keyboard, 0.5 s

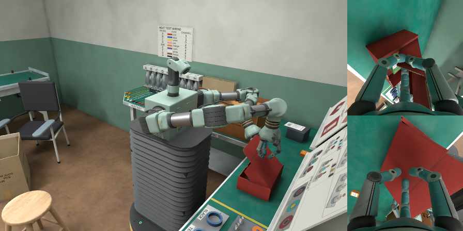R 441 626 942, 0 100 0, -81 0 58, 20, tips 0 -19 146, 16 9 146, -15 9 146. L 483 690 1071, 41 66 -63, 85 -53 -1, 0, tips 0 7 145, 6 -1 146, -9 -6 147. Base. Camera 801, 1 41 91, 100 -1 0

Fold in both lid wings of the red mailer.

R> f1 L> thumb 0 8 6 index 11 -5 8 middle -10 -7 9
